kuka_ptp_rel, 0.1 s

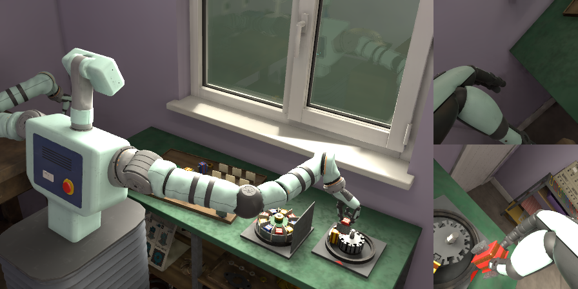R joints 33 82 -10 64 77 -104 106, 454 -722 914, -1 1 -100, 1 -100 -1, 8, tips 13 25 104, 13 54 105, 6 38 53. L joints -32 75 55 128 104 -83 43, 357 457 970, 0 0 -100, -100 0 0, 81, tips 13 10 103, 18 -89 104, 3 -90 105. Torso joints 190. Base. Camera -666 -1014 1782, 71 50 -49, 58 -81 1

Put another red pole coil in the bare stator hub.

R: PTP_REL {A1 -0.38, A2 -0.94, A3 -0.42, A4 -1.20, A5 -1.57, A6 2.13, A7 -0.39}
R: GRIP(0.0)
